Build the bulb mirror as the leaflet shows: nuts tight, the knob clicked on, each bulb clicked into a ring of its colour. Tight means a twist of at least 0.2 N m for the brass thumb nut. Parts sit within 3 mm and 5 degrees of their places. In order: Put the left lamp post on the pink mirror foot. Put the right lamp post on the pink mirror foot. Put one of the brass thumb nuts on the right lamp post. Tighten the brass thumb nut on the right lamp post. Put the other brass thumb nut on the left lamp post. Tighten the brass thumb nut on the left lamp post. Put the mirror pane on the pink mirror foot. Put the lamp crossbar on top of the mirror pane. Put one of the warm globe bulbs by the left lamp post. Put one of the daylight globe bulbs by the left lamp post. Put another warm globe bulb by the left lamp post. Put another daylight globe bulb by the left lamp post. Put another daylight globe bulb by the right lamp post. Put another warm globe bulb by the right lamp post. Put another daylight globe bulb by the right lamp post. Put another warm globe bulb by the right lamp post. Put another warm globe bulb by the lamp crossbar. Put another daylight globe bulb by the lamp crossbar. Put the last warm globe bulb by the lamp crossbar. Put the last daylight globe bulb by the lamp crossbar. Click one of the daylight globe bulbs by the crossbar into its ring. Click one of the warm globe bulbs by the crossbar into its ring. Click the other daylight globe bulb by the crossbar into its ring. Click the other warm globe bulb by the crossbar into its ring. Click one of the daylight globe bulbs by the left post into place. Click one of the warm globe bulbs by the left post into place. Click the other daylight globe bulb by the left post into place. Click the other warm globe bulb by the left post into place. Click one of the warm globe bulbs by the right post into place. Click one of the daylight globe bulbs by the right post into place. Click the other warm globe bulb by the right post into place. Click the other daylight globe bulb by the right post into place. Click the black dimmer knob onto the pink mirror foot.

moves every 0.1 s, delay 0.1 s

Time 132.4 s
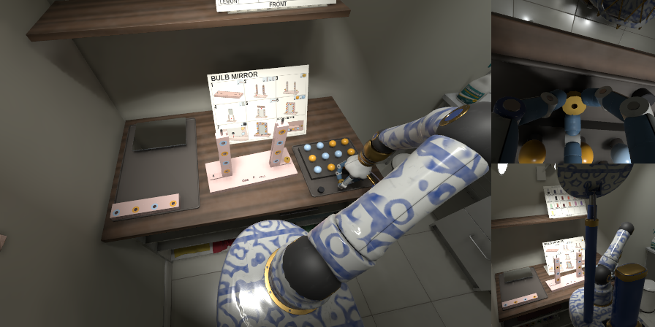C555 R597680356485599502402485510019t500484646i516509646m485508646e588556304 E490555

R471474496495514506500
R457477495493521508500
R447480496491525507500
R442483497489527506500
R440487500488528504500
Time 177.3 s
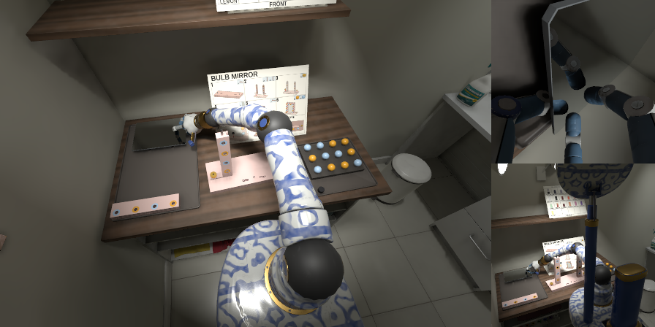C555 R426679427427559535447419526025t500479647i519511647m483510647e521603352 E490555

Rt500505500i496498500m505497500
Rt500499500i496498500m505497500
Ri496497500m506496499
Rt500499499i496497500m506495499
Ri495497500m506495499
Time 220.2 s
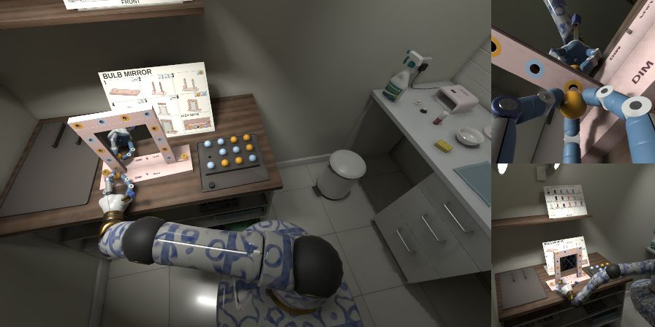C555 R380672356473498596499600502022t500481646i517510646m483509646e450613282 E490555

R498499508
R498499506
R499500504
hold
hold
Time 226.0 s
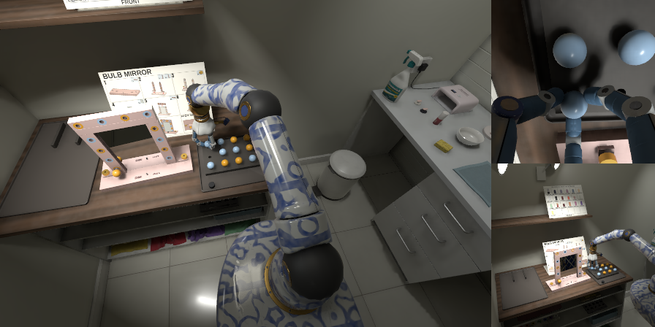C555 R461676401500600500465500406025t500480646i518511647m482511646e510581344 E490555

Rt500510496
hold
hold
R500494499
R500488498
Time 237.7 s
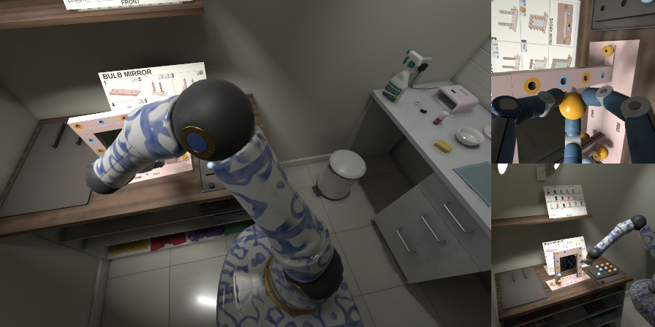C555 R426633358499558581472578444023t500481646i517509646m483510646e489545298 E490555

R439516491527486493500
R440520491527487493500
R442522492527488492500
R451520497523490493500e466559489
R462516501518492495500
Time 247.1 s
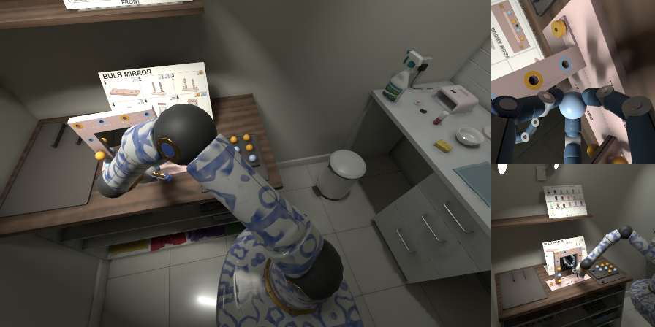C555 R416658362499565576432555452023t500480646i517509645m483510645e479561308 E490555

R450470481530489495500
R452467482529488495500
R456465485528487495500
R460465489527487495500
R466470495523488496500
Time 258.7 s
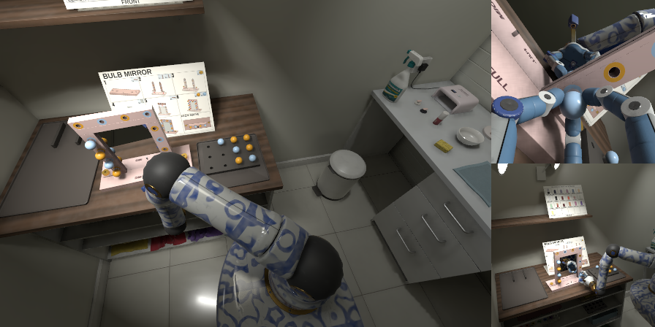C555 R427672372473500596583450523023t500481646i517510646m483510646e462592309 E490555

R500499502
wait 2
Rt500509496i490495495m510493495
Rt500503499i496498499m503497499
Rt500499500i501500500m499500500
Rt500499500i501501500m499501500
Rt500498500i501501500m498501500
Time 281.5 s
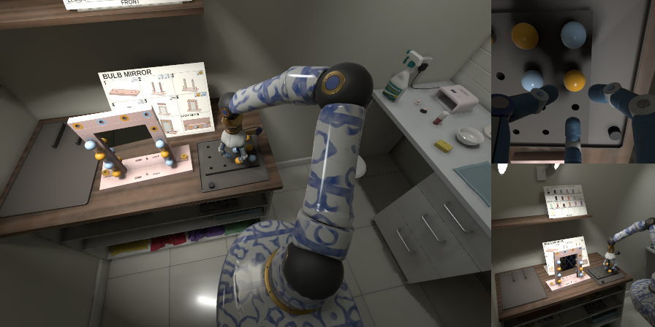C555 R494666378501600502466502406038t500473646i524513647m476513647e548560335 E490555

hold
hold
R501508500
R501515500
R500519500
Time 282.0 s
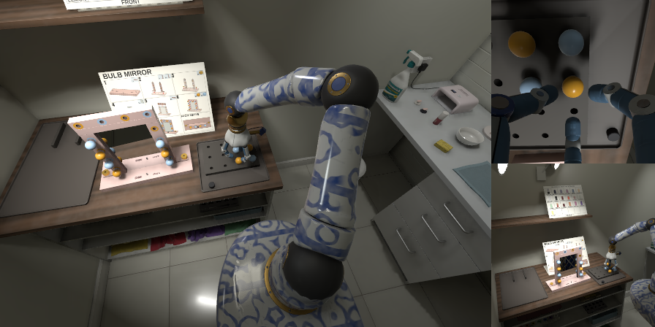C555 R495667379500600500466500406038t500473646i524513647m476513647e550561336 E490555

R500519500t500502500i498499500m502499500
R501516500t500504500i496498500m504498500
R501510500i496498500m504498500
R500505500t500504500i496498500m504498500
Rt500504500i496498500m504498500
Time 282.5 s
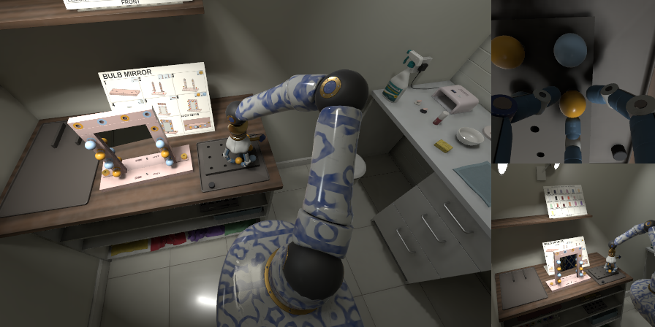C555 R495676378500600500466500406031t500477646i521512647m479512647e549566339 E490555

Rt500504500i496498500m504498500
Rt500504500i496498500m505497500
Rt500502499i496498498m504498498
Rt500506497i491495495m509495495
Rt500510495i486492492m513492492
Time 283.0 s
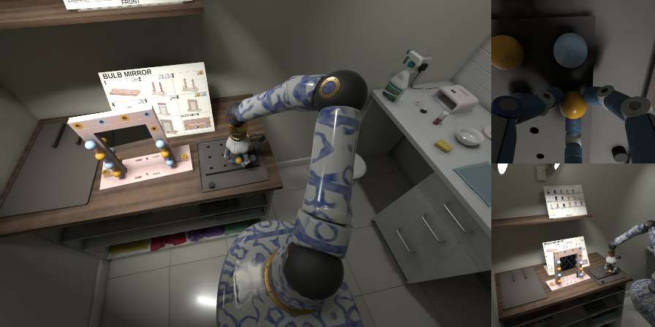C555 R495676379500600500466500406025t500480647i518510647m482511647e549566339 E490555

R500495499m513492493
R499489499500500499500
R495484498501498497500
R489481498504494494500
R480485495507489489500
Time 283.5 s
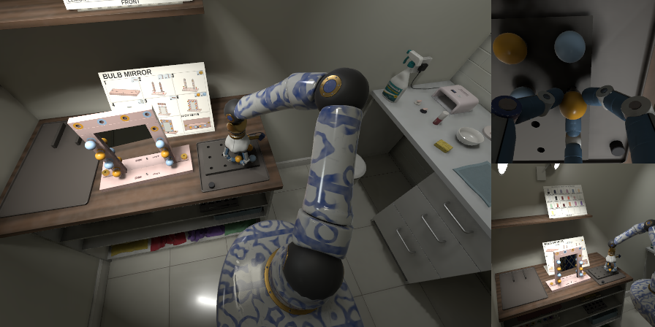C555 R494672378501600501467501406023t500480646i517509646m483510646e547563337 E490555

R473491493510484485500
R469497492512481482500
R469499492514480480500e447500497
R472500492514479479500
R475500492514478479500
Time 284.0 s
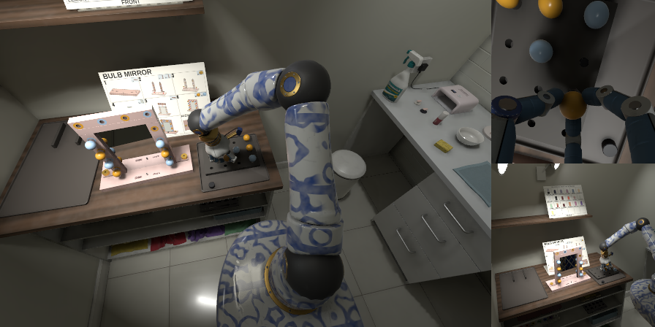C555 R482668376525594523499524403023t500480646i517509646m483510646e526559335 E490555

R479498492513478480500
R481497492513478480500
R484496493513478480500
R485496493513478480500
R485495492513478480500
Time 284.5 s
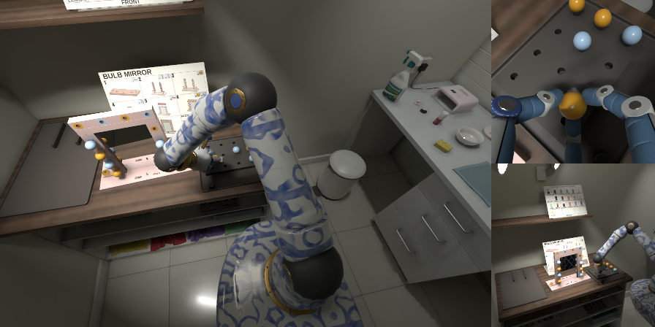C555 R471666373540571557548537420023t500480646i517509646m483510646e502562331 E490555

R484493493513478480500e470511489
R483491493513479480500e472512489
R482489493513479479500t500510496i487494494m511491494e473511486
R479487492512479479500e475508484
R477484492512479478500e477506483
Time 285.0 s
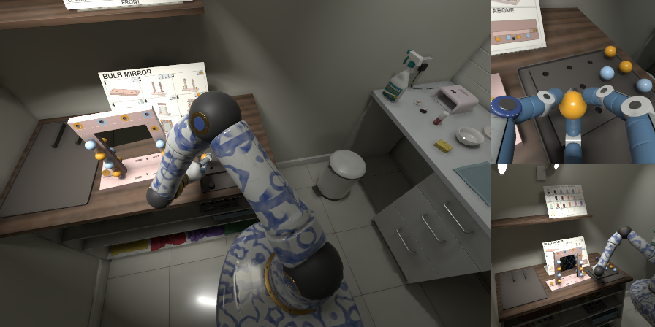C555 R462661370532541586586526456023t500480646i517509646m483510646e487567324 E490555

R475481493512479478500e481503483
R473477493512480478500
R472473493511480477500
R469470494511480476500
R468467495510481476500
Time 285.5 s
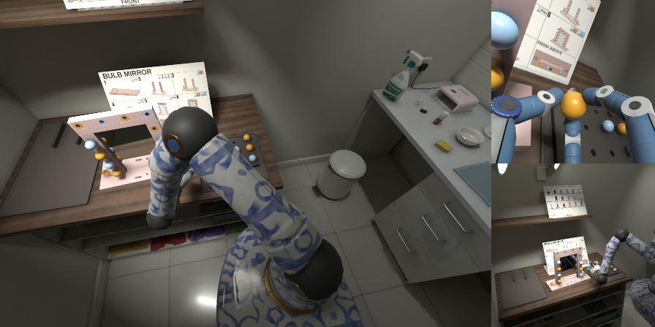C555 R448649367506513599600492495023t500480646i517509646m483509646e477567314 E490555

R467465495510481477500
R470468498508483480500
R475473502506487484500e510483492
R484482506503492490500
R492492506501496496500
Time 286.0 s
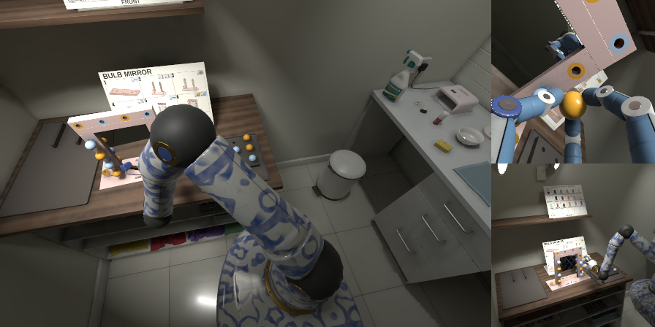C555 R430632366478500597586454520023t500480646i517509646m483509646e479558306 E490555

R497497504501498499500
hold
hold
hold
hold
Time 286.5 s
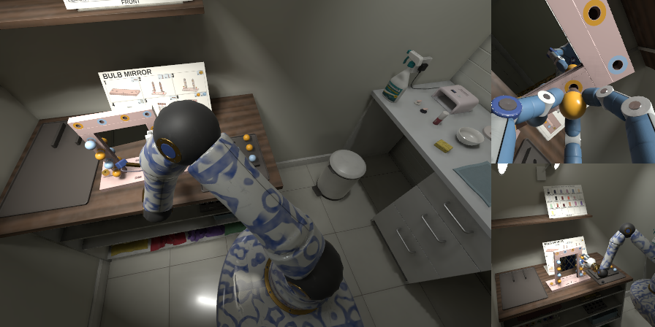C555 R428630367474500596584450523023t500480646i517509646m483509646e480557306 E490555

R500500504499499500500
R500500508498499499500
R499499509
R498499508499499500500
R498500507t500511495i488493494m512493494
R499500507
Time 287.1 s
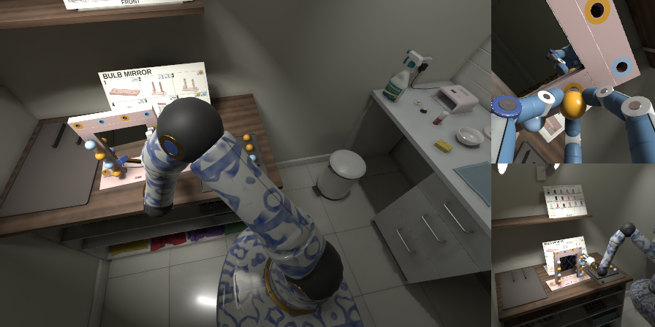C555 R427630371473502596583450525023t500480646i517509646m483509646e482556307 E490555

hold
R500500501
hold
hold
Rt500505498i494497498m506496498
Rt500499500i499500500m501500500
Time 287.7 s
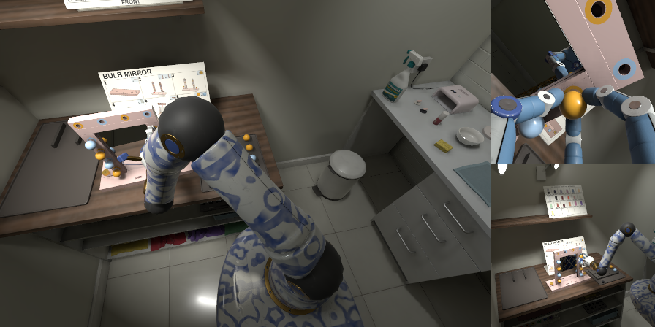C555 R427630372472502596583450525023t500480646i517509646m483510646e482556307 E490555

Ri501500500m499500500
Rt500498500i501501500m498501500
Rt500498500i501501500
Rt500498500i502501500m497501500
Rt500497500i503502500m497502500
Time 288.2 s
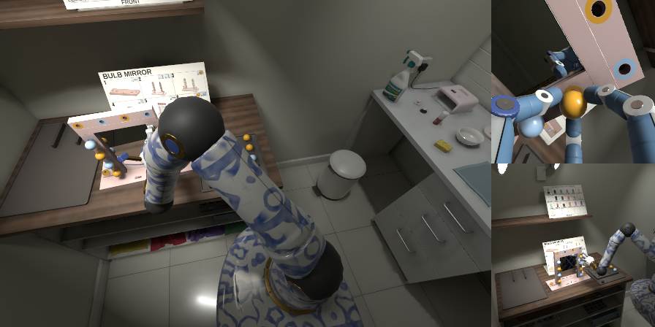C555 R427630372472502596583450525028t500478646i519510647m481511646e482556307 E490555

Rt500497500m497502500
Rt500497500i503502500m497502500
Rm498501500
R501500497
R502500492m499500500
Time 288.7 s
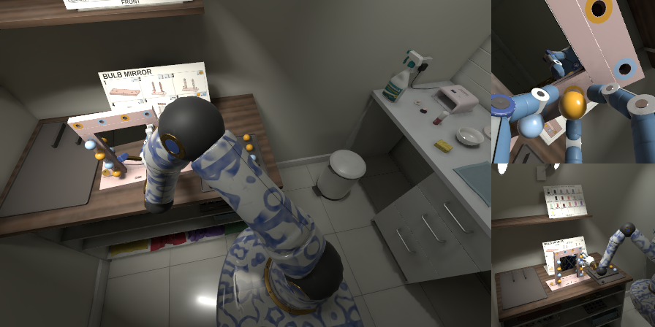C555 R427630372472502596583450525036t500474646i523513647m478513646e482556307 E490555

R507502487500502502500i500501500
R513508483498505505500
R521516484495509509500
R529525489493514514500e493513509
R533529496491517518500
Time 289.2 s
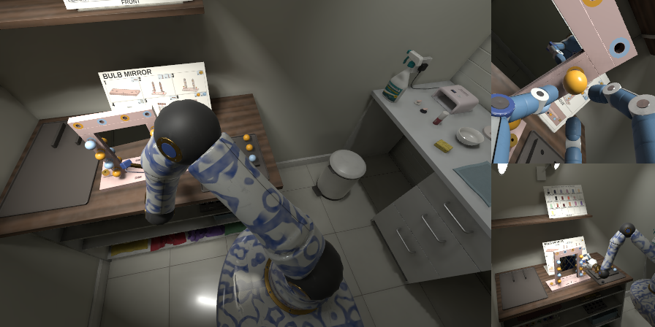C555 R433634366479504598588457521037t500473646i523514647m477513646e480557306 E490555

R534529502489519520500
R532524506487520521500
R528519510486520521500
R525515513484520521500
R522512515484519520500e526490516
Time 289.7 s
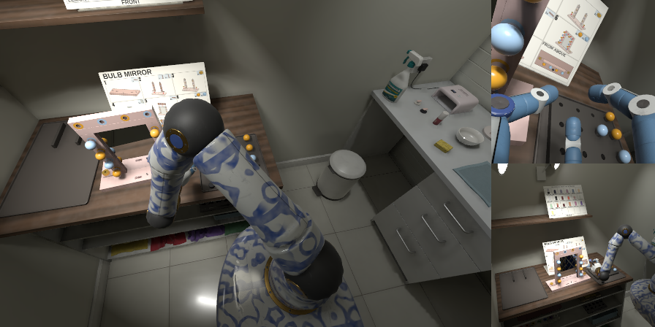C555 R450648367508522597600493494037t500473646i523514647m477513646e482561313 E490555

R520509517483519519500e529489516
R518508519482519519500e531488514
R519508519482518518500e532489513
R520508520482518518500e534490514
R523508520481518518500e536492514
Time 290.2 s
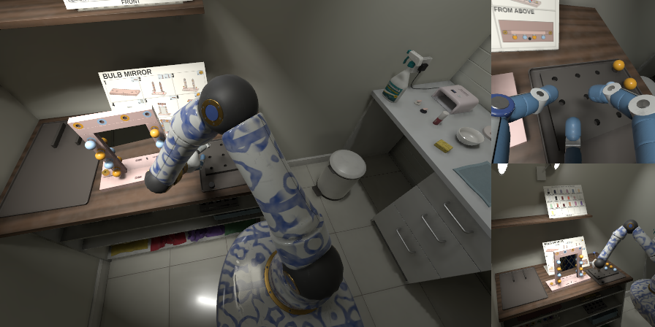C555 R462654375526556579588520457037t500473646i523514647m477513646e497556321 E490555

R526509521480518518500
R530511521480518518500
R535511520480518517500
R541511520480517517500
R547510521480517517500
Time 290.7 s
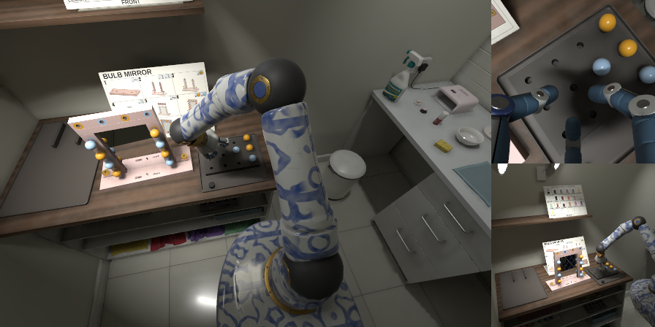C555 R477661385524587544560522423037t500473646i523514647m477513646e517554329 E490555

R552509521480517516500e560517518
R554508520480516515500
R548506517483513513500
R535504511488509509500
R520502506493505505500
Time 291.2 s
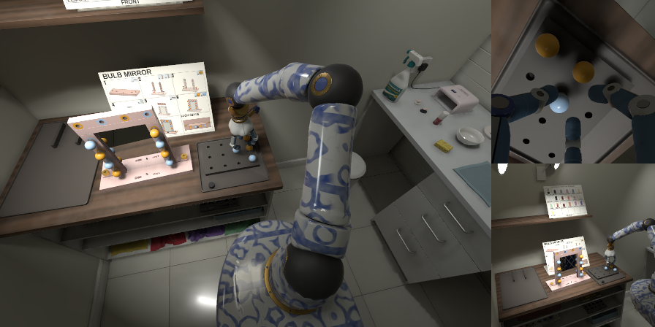C555 R501666394504600506530504405037t500473646i523514647m477513646e546563337 E490555

R508501502
hold
hold
R500500500
R500504500
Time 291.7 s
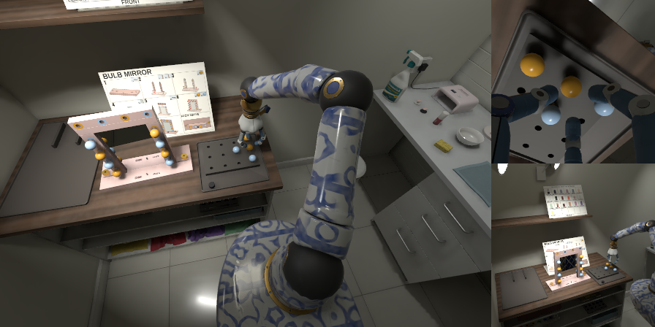C555 R507666395500600500526500403037t500473646i523514647m477513646e551565338 E490555

R499511500
R499517501
R500520501
R500518500t500504500i496497500m504498500
R500513500
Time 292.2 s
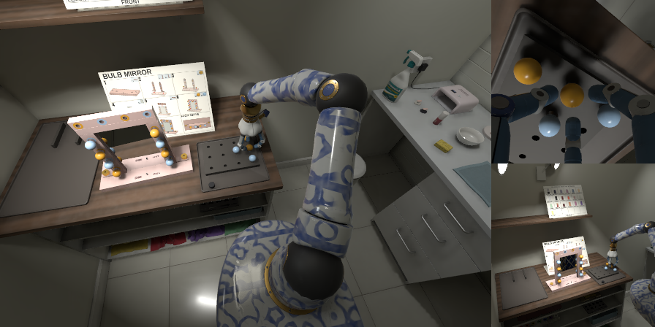C555 R506673396500600500526500403037t500473646i523514647m477513646e550569340 E490555

R500507500t500504500i496497500m504498500
R500503500t500504500i495497500m504498500
Rt500504500i495498500m504498500
Rt500504500i495498500m504497500
Rt500501500i497499499m502498499
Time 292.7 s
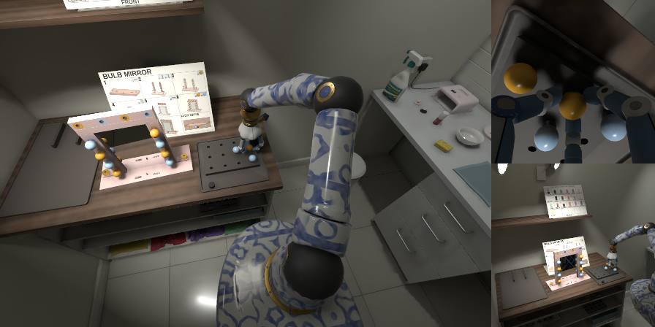C555 R506676396500600500526500403026t500479647i518510647m481511647e550571342 E490555

Rt500505498i492495496m508495496
Rt500509495i487492492m513493493
R500497500t500511495m514493493
R500492500
R496485497501500499500
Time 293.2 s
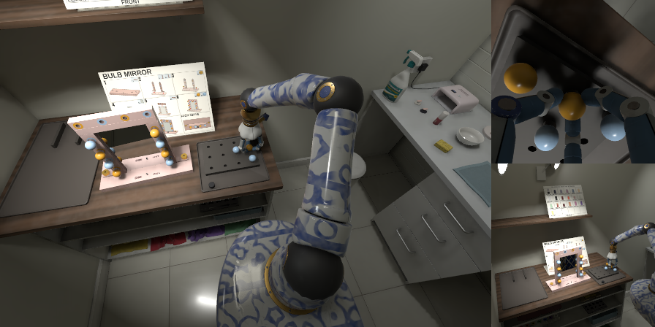C555 R506676396500600500526500403023t500480646i516509646m482510646e550570341 E490555

R489476493504499498500
R477470486508497496500
R464469478512495493500
R453471471516493490500
R446472467518493488500
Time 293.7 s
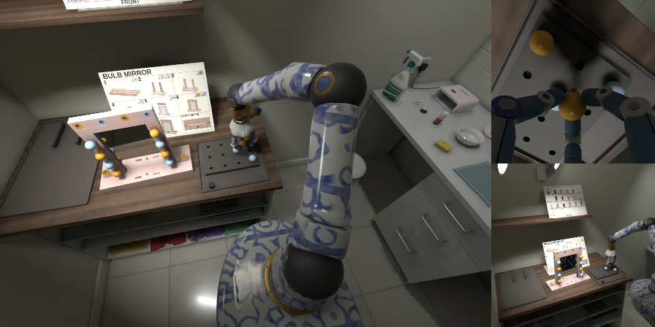C555 R497664390506599511530509405023t500480646i516509646m482510646e542558334 E490555

R443474466520493488500e447476472
R441475466521492488500e446486475
R441477468523492488500e446495478
R440478469524491487500
R438480471525490487500
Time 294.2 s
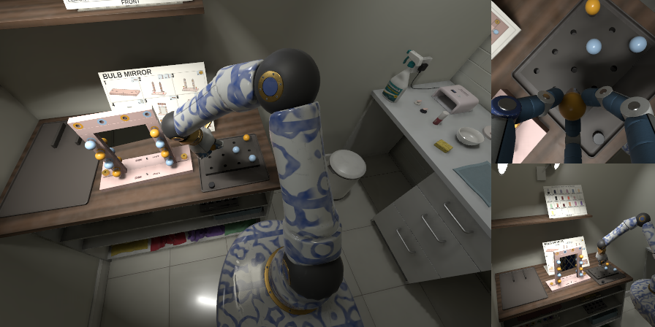C555 R468650374522584549547534419023t500480646i516509646m482510646e514547320 E490555

R438483472525489488500
R438485473525487489500
R438485473524486489500
R439484475522485488500
R440482477520484487500e458528478
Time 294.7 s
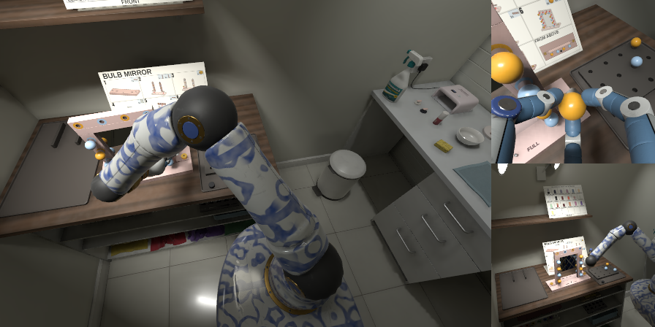C555 R435639361522548585571551452023t500480646i516509646m482510646e484556310 E490555

R440480481518483486500i489492494e466526479
R440477485517482484500e472522478
R441473490517481483500e478517479
R442471495516480483500e485511483
R447472501514480484500e492506489
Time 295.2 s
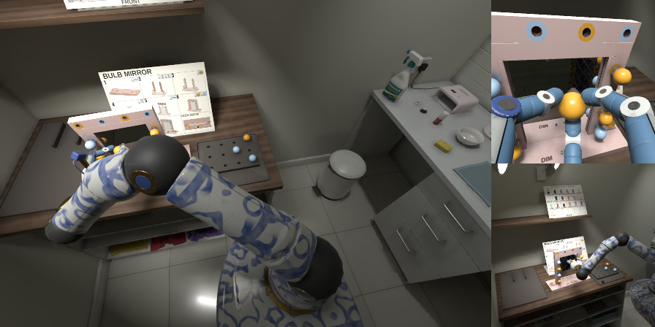C555 R402626351501515599592539494023t500480646i516509646m482510646e467568298 E490555

R456475507511482487500e498502496
R469482510507487491500e501500501
R483491511504492494500
R493497509
hold
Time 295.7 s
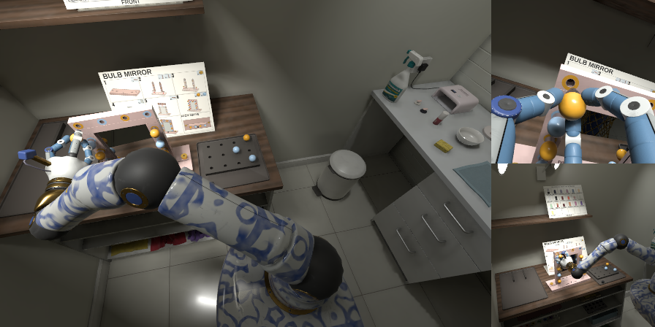C555 R380614353476500597595518524023t500480646i516509646m482510646e464570295 E490555

R500500503
hold
hold
hold
R500500505499499500500
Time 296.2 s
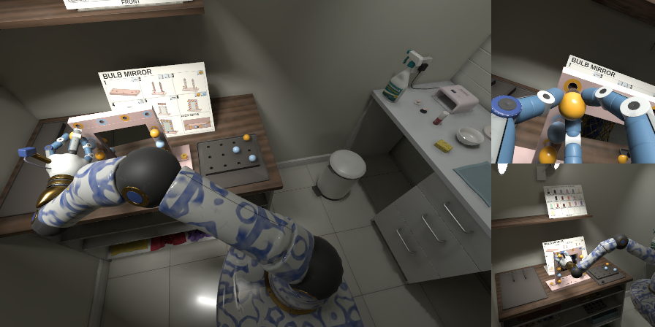C555 R380614354475500597595517525023t500480646i516509646m482510646e464570295 E490555

R499500509499498500500
R498500511
R498500510
R498500508
R499500508
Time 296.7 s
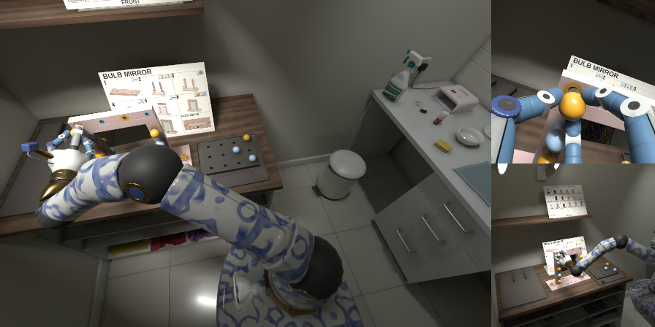C555 R379614358473501596595518526023t500480646i516509646m483510646e465570297 E490555

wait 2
Rt500508497i491494496m509494496
Rt500503499i497498499m503498499
Rt500499500i501500500m499500500
Rt500499500i501501500m499501500
Rt500498500i501501500m498501500
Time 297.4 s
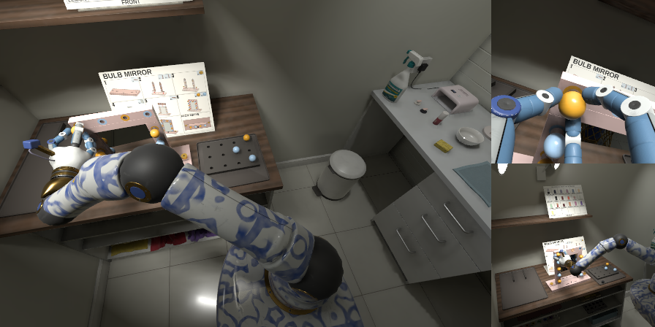C555 R379614360473501596595518526026t500478647i518509646m482510646e465571297 E490555

Rt500498500i502501500m498501500
Rt500496500i504503500m496502500
Rt500496500i504503500m496502500
Rm497502500
Rt500499500i502502500
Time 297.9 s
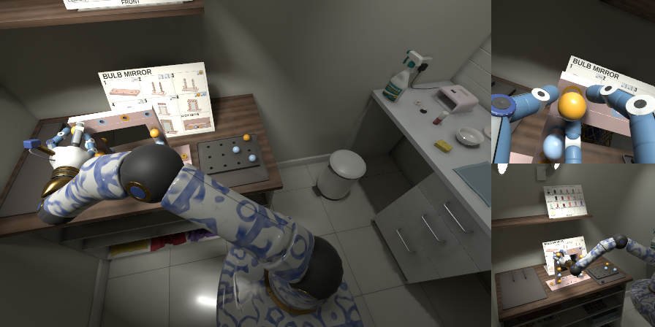C555 R379614360473501596595518526035t500474647i522512647m478512646e465571297 E490555

hold
R501499495
R504500490
R512502484498503502500m499500500
R521505482496506505500
R533510485493511511500
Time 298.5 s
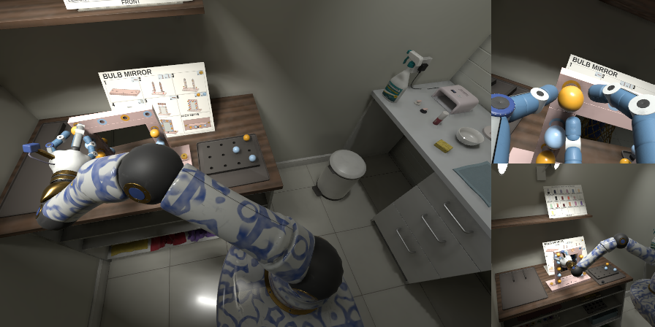C555 R381614356475501597595519525037t500473647i523513647m477513646e465569296 E490555

R543514489490515515500e507492504
R549517494488519518500e509492509
R550517499487520520500e511491511
R550518502487521521500e513491512
R549518504487521522500e515490514
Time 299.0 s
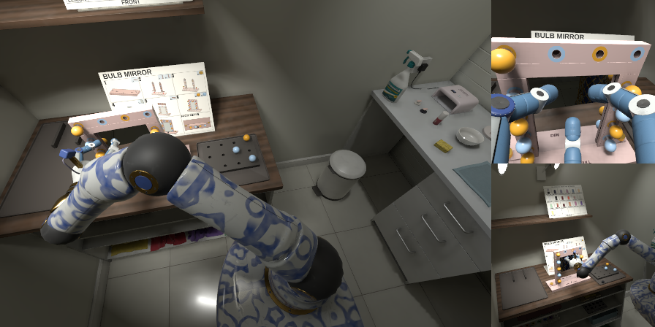C555 R403622351498515599589546495038t500473647i523513647m476513646e470564298 E490555

R546518506487521522500e516490516
R544519509488521521500
R542520512488522521500
R541521515488522521500
R539521517488522520500
